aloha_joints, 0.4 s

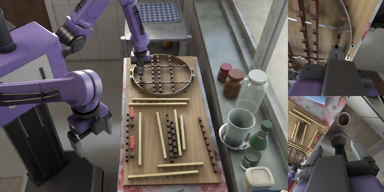R joints 132 6 62 60 98 116 -173, 538 -18 391, 0 0 -100, 0 -100 0, 94. L joints 163 36 -66 127 10 -16 -118, 169 551 46, 0 0 -100, -71 -70 0, 9. Torso joints 768. Base. Camera 971 -264 1074, -48 50 -73, 73 68 -1
[2.852, 0.627, -1.148, 2.212, 0.176, -0.284, -2.056, 0.09, 2.301, 0.096, 1.079, 1.049, 1.716, 2.017, -3.013, 1.00, 0.768, 0.000, 0.000, 0.000]

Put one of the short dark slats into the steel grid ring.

[2.841, 0.620, -1.138, 2.220, 0.175, -0.272, -2.051, 0.24, 2.302, 0.101, 1.079, 1.052, 1.716, 2.016, -3.014, 1.00, 0.768, 0.000, 0.000, 0.000]
